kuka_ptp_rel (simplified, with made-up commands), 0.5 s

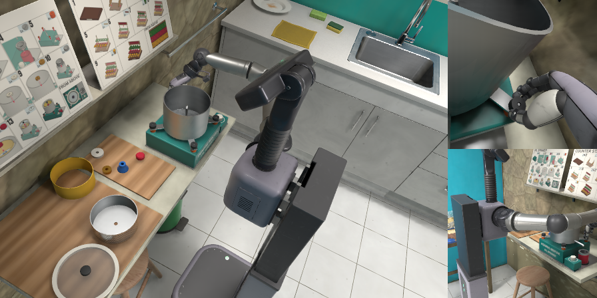R joints 112 69 64 80 -48 -64 -42, 516 -289 119, -15 14 -98, 69 72 0, 16, tips 10 24 104, 20 51 105, 5 55 106, -8 36 47. Torso joints 755. Base. Camera -37 619 1020, 22 -64 -74, -87 -47 16

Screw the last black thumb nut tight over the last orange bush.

PTP_REL {A1 3.00, A2 2.86, A3 -2.26, A4 5.49, A5 -5.97, A6 5.24, A7 11.01}
GRIP(1.7)
SET_thumb({thumb_x 1.6, thumb_y 0.1, thumb_z 0.0})
SET_middle({middle_x 0.0, middle_y -0.6, middle_z -1.0})
